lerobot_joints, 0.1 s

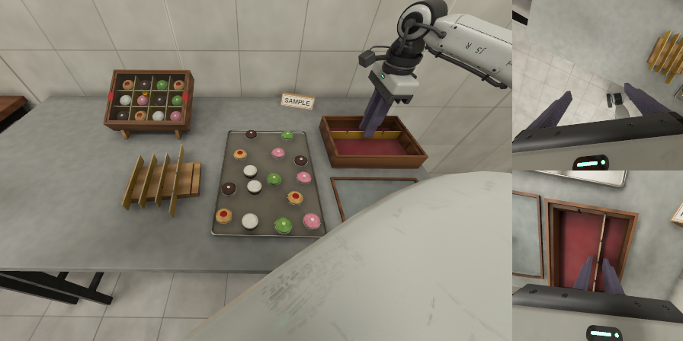R joints 129 92 -121 93 -91 97 -55, 357 -569 43, 0 -1 -100, 83 -56 0, 24. L joints 129 45 -113 85 -64 98 -144, 484 290 202, 0 0 -100, 0 -100 0, 128. Torso joints 285. Head -33 49. Camera 135 -43 410, 55 -36 -76, -55 -84 0
{"right_j1.pos": 128.7, "right_j2.pos": 92.4, "right_j3.pos": -121.5, "right_j4.pos": 92.8, "right_j5.pos": -91.5, "right_j6.pos": 97.4, "right_j7.pos": -55.4, "right_grip.pos": 19, "left_j1.pos": 129.2, "left_j2.pos": 45.4, "left_j3.pos": -113.4, "left_j4.pos": 85.0, "left_j5.pos": -64.0, "left_j6.pos": 98.2, "left_j7.pos": -144.0, "left_grip.pos": 100, "t1.pos": 284.8, "pan.pos": -33.4, "tilt.pos": 49.2}

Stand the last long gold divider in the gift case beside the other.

{"right_j1.pos": 129.4, "right_j2.pos": 90.2, "right_j3.pos": -118.9, "right_j4.pos": 94.9, "right_j5.pos": -89.5, "right_j6.pos": 100.5, "right_j7.pos": -47.8, "right_grip.pos": 19, "left_j1.pos": 129.2, "left_j2.pos": 45.4, "left_j3.pos": -113.4, "left_j4.pos": 85.0, "left_j5.pos": -64.0, "left_j6.pos": 98.2, "left_j7.pos": -144.1, "left_grip.pos": 100, "t1.pos": 284.8, "pan.pos": -33.4, "tilt.pos": 49.2}
